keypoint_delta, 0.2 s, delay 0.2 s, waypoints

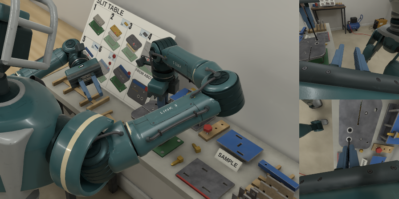R 40 901 1091, 0 100 1, 46 0 89, 4. L -171 905 1164, 42 23 -88, -90 23 -37, 26. Base. Camera 1070, 0 62 78, 100 0 0

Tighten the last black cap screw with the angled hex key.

R500500502521500504480500496 L501500500500499501500499501 B500500500
